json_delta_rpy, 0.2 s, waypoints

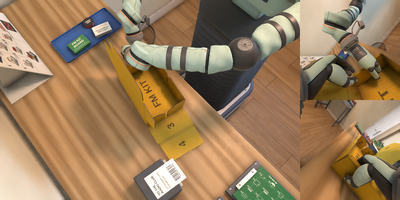R 480 -111 30, 12 -2 -99, 22 98 0, 3, tips 12 32 102, 16 47 104, 3 48 103. L 532 -106 110, 1 0 -100, 10 100 0, 13, tips 13 -26 105, 18 -52 105, 3 -51 105. Base. Camera 816 345 979, -25 -31 -92, -76 65 -1

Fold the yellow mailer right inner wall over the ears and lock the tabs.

{"right": {"position": {"x": 0.8, "y": 0.2, "z": -1.5}, "rotation": {"roll": 0.1, "pitch": 0.0, "yaw": 0.0}, "grip": 0.00, "thumb": {"thumb_x": 4.3, "thumb_y": 22.3, "thumb_z": -11.0}, "index": {"index_x": 0.4, "index_y": -19.6, "index_z": -10.6}, "middle": {"middle_x": 0.8, "middle_y": -7.0, "middle_z": -3.5}}, "left": {"position": {"x": -0.3, "y": 1.5, "z": -0.7}, "rotation": {"roll": -0.3, "pitch": 0.4, "yaw": 0.0}, "grip": 0.15, "thumb": {"thumb_x": -0.2, "thumb_y": 0.0, "thumb_z": 0.1}, "index": {"index_x": 0.0, "index_y": -0.1, "index_z": 0.0}, "middle": {"middle_x": 0.0, "middle_y": -0.1, "middle_z": 0.0}}}
